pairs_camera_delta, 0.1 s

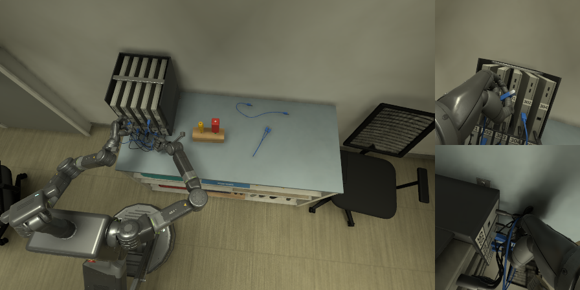R -387 -49 1395, -83 -52 19, -4 41 91, 0, tips 17 39 105, 19 54 107, 7 45 63, -10 43 56, -22 42 51. L -442 -120 1204, 66 -46 59, 42 88 21, 2, tips 17 -34 107, 19 -56 107, 6 -46 62, -10 -43 55, -22 -42 51. Base. Camera 1354, 1 -36 -93

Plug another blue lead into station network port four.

R: position x=-2 y=+9 z=-3 rotation rx=+0.1 ry=+0.0 rz=-0.3 thumb thumb_x=+2 thumb_y=+7 thumb_z=-3 index index_x=+2 index_y=-9 index_z=-4 middle middle_x=+0 middle_y=+0 middle_z=+0 ring ring_x=+0 ring_y=+0 ring_z=+0 little little_x=+0 little_y=+0 little_z=+0 | L: position x=-1 y=+1 z=-1 rotation rx=+0.1 ry=+0.0 rz=+0.0 grip=-2 thumb thumb_x=+0 thumb_y=-5 thumb_z=-2 index index_x=+1 index_y=+6 index_z=-4 middle middle_x=+0 middle_y=+0 middle_z=+0 ring ring_x=+0 ring_y=+1 ring_z=+0 little little_x=+1 little_y=+1 little_z=+1
